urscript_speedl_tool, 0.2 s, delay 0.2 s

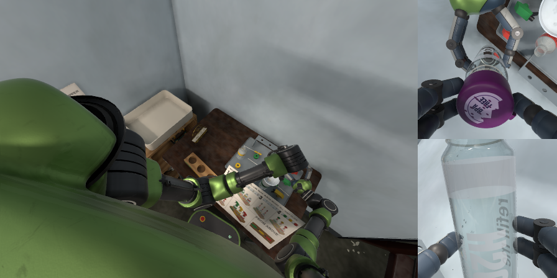R 452 754 311, -9 -27 96, 76 -64 -11, 48, tips 0 -33 145, 12 32 146, -12 32 146. L 370 665 287, 67 70 25, -73 59 34, 43, tips 0 29 144, 12 -30 145, -12 -30 146. Base. Camera 1043, 0 86 52, 100 0 0

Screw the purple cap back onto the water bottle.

speedl(in_tool([0.000, 0.000, 0.000, 0.00, 0.00, 0.00]), a=5) # right
rq_move(186) # right
set_thumb([0.000, 0.000, 0.000]) # right
set_index([0.000, 0.000, 0.000]) # right
set_middle([0.000, 0.000, 0.000]) # right
speedl(in_tool([0.008, 0.017, -0.001, 0.00, 0.00, 0.00]), a=5) # left
rq_move(199) # left
set_thumb([0.000, 0.000, 0.000]) # left
set_index([0.000, 0.000, 0.000]) # left
set_middle([0.000, 0.000, 0.000]) # left
set_base([0.000, 0.000, 0.00])
